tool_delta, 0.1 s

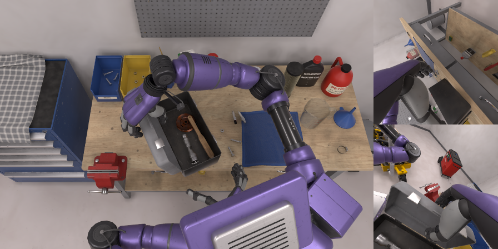R -175 1220 607, 16 99 7, -90 17 -40, 89, tips 26 24 218, 37 139 219, 7 139 219, -22 140 213, -48 143 192. L 101 1418 422, -51 26 82, -86 -23 -46, 168, tips 26 43 201, 36 -207 201, 7 -207 202, -22 -208 195, -49 -203 164. Camera 1509, -1 89 45, 100 1 0

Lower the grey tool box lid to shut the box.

R500498500500500500497t500504500i500500500m500500500r500497500l500497500 L500500500t500500500i500500500l499499499
